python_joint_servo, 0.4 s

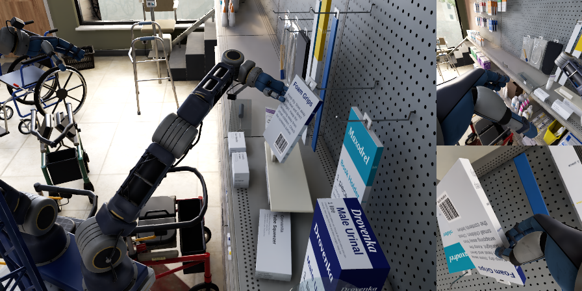R joints 33 42 44 45 75 -99 145, 681 -487 319, -66 -75 6, 63 -60 -50, 9, tips 13 27 104, 17 49 105, 3 48 105, -11 45 103. L joints 7 -32 -7 93 38 73 23, 436 62 443, 21 -77 -61, -97 -25 -2, 81, tips 13 10 103, 18 -89 104, 3 -89 105, -11 -90 102. Torso joints 731. Camera -261 -724 837, 73 36 -58, 43 -90 -1
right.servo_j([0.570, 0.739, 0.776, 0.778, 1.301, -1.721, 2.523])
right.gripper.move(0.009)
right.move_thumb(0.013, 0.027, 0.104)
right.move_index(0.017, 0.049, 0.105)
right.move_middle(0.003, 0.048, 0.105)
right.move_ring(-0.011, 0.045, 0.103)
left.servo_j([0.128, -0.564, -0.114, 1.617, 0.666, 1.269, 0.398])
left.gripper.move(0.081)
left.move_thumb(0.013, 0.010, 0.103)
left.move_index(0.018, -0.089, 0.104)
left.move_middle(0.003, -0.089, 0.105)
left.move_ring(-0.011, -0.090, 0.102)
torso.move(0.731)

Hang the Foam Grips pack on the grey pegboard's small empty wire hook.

right.servo_j([0.564, 0.777, 0.764, 0.732, 1.285, -1.692, 2.508])
right.gripper.move(0.000)
right.move_thumb(0.011, 0.044, 0.098)
right.move_index(0.017, 0.036, 0.100)
right.move_middle(0.004, 0.045, 0.104)
right.move_ring(-0.010, 0.042, 0.102)
